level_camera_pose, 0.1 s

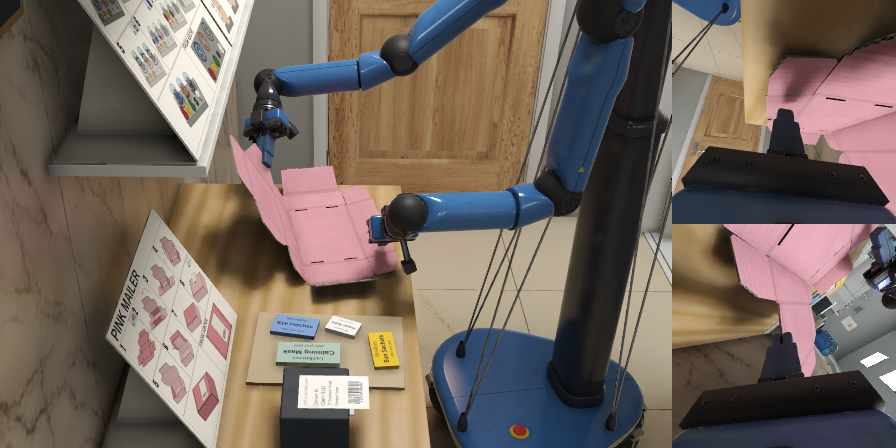R -154 933 1738, -1 46 -89, 88 -43 -23, 2. L 107 1017 1554, -15 70 69, -98 -4 -18, 0. Base. Camera 1061, 0 53 85, 100 -1 0
R461733685499546411588457477002 L527754639485570569402496482000 B500500500

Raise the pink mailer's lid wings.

R462732686499546411588458478042 L527753639483572567402495479040
